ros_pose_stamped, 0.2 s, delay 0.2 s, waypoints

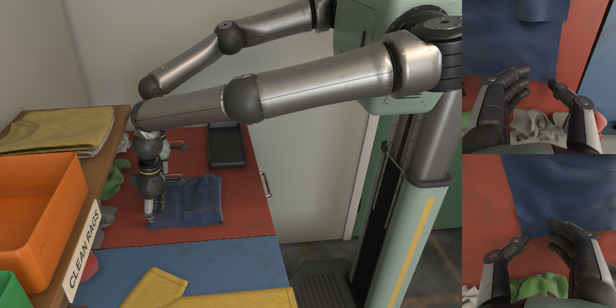R 652 -133 835, 1 4 -100, 6 100 4, 30, tips 0 -25 145, 23 23 146, 0 23 147, -23 23 146. L 664 42 839, 9 -2 -100, 8 100 -2, 29, tips 0 24 145, 23 -23 147, 0 -23 147, -23 -23 147. Base. Camera 478 798 1511, -5 -84 -54, -100 8 -3
right_pose: {position: {x: 0.6525, y: -0.1331, z: 0.8350}, orientation: {x: 0.032, y: 0.999, z: 0.019, w: 0.004}}
right_gripper: {position: 0.0299}
right_thumb: {thumb_x: 0.0000, thumb_y: -0.0246, thumb_z: 0.1449}
right_index: {index_x: 0.0230, index_y: 0.0231, index_z: 0.1464}
right_middle: {middle_x: 0.0000, middle_y: 0.0229, middle_z: 0.1465}
right_ring: {ring_x: -0.0230, ring_y: 0.0231, ring_z: 0.1464}
left_pose: {position: {x: 0.6636, y: 0.0423, z: 0.8390}, orientation: {x: 0.039, y: 0.998, z: -0.010, w: 0.047}}
left_gripper: {position: 0.0290}
left_thumb: {thumb_x: 0.0000, thumb_y: 0.0241, thumb_z: 0.1454}
left_index: {index_x: 0.0230, index_y: -0.0226, index_z: 0.1469}
left_middle: {middle_x: 0.0000, middle_y: -0.0226, middle_z: 0.1469}
left_ring: {ring_x: -0.0230, ring_y: -0.0228, ring_z: 0.1469}
base: {forward: 0.0000, left: 0.0000, turn_left: 0.000}

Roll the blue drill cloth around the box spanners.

right_pose: {position: {x: 0.6565, y: -0.1334, z: 0.8210}, orientation: {x: 0.032, y: 0.999, z: 0.021, w: 0.003}}
right_gripper: {position: 0.0300}
right_thumb: {thumb_x: 0.0000, thumb_y: -0.0244, thumb_z: 0.1448}
right_index: {index_x: 0.0230, index_y: 0.0232, index_z: 0.1464}
right_middle: {middle_x: 0.0000, middle_y: 0.0230, middle_z: 0.1464}
right_ring: {ring_x: -0.0230, ring_y: 0.0233, ring_z: 0.1463}
left_pose: {position: {x: 0.6656, y: 0.0421, z: 0.8230}, orientation: {x: 0.038, y: 0.998, z: -0.010, w: 0.042}}
left_gripper: {position: 0.0292}
left_thumb: {thumb_x: 0.0000, thumb_y: 0.0243, thumb_z: 0.1453}
left_index: {index_x: 0.0230, index_y: -0.0227, index_z: 0.1469}
left_middle: {middle_x: 0.0000, middle_y: -0.0227, middle_z: 0.1469}
left_ring: {ring_x: -0.0230, ring_y: -0.0229, ring_z: 0.1468}
base: {forward: -0.0001, left: -0.0001, turn_left: -0.001}
